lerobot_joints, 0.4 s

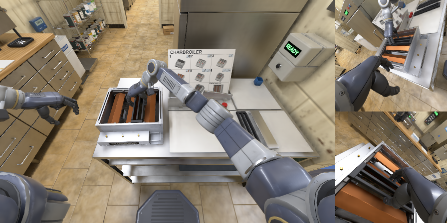R joints -15 71 -48 34 75 -72 -57, 564 158 130, 2 0 -100, -4 100 0, 50, tips 14 14 125, 23 79 125, 6 79 125, -10 43 56, -22 42 51. L joints 83 59 -48 96 85 -102 -38, 403 403 238, -1 -1 -100, -76 65 0, 56, tips 15 -11 125, 24 -82 125, 6 -82 125, -10 -40 66, -21 -39 60. Torso joints 673. Base. Head 0 52. Camera 110 2 648, 61 0 -79, 0 -100 0
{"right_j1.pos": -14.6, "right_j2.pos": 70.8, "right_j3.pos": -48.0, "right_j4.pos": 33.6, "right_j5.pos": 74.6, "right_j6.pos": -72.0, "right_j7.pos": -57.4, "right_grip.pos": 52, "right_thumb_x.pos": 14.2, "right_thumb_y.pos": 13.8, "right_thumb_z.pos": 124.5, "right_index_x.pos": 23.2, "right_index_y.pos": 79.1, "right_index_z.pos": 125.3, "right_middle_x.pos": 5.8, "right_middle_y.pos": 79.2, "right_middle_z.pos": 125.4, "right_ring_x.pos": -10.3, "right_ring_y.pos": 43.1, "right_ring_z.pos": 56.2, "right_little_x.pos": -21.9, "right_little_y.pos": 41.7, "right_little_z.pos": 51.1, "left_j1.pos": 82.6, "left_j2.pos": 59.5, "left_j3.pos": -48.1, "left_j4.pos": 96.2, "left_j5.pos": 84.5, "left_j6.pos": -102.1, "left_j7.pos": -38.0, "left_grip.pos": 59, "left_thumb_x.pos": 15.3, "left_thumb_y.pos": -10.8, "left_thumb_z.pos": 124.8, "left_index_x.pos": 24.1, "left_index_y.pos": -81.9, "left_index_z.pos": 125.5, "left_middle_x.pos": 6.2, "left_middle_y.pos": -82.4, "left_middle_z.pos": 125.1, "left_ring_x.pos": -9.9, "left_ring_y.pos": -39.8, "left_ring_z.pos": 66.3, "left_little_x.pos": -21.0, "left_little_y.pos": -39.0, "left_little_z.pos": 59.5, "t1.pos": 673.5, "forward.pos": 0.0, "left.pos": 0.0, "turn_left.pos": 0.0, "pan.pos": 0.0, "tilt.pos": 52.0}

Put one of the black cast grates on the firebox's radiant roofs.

{"right_j1.pos": -14.5, "right_j2.pos": 70.8, "right_j3.pos": -48.0, "right_j4.pos": 33.4, "right_j5.pos": 74.6, "right_j6.pos": -72.1, "right_j7.pos": -57.7, "right_grip.pos": 62, "right_thumb_x.pos": 14.1, "right_thumb_y.pos": 8.5, "right_thumb_z.pos": 124.5, "right_index_x.pos": 23.1, "right_index_y.pos": 84.7, "right_index_z.pos": 125.2, "right_middle_x.pos": 5.7, "right_middle_y.pos": 84.7, "right_middle_z.pos": 125.4, "right_ring_x.pos": -10.7, "right_ring_y.pos": 42.6, "right_ring_z.pos": 55.8, "right_little_x.pos": -21.5, "right_little_y.pos": 41.7, "right_little_z.pos": 51.0, "left_j1.pos": 82.6, "left_j2.pos": 59.5, "left_j3.pos": -48.1, "left_j4.pos": 96.1, "left_j5.pos": 84.5, "left_j6.pos": -102.0, "left_j7.pos": -38.0, "left_grip.pos": 59, "left_thumb_x.pos": 15.2, "left_thumb_y.pos": -11.1, "left_thumb_z.pos": 124.8, "left_index_x.pos": 24.0, "left_index_y.pos": -81.2, "left_index_z.pos": 125.5, "left_middle_x.pos": 6.2, "left_middle_y.pos": -82.7, "left_middle_z.pos": 125.1, "left_ring_x.pos": -9.9, "left_ring_y.pos": -39.9, "left_ring_z.pos": 66.3, "left_little_x.pos": -20.8, "left_little_y.pos": -38.9, "left_little_z.pos": 59.5, "t1.pos": 673.4, "forward.pos": 0.0, "left.pos": 0.0, "turn_left.pos": 0.0, "pan.pos": 0.0, "tilt.pos": 52.0}
